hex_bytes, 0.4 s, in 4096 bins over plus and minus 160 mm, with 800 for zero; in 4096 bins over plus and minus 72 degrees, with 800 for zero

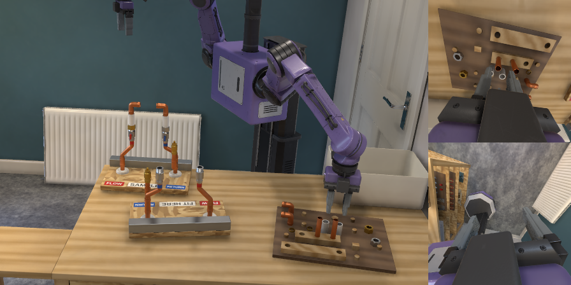R -355 455 2158, 0 100 0, -46 0 89, 94. L 384 749 1255, -1 100 1, -99 -1 16, 34. Base. Camera 878, 2 41 91, 100 -4 0

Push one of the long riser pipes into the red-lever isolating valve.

800800800800800800000800800800800800800A34800800800
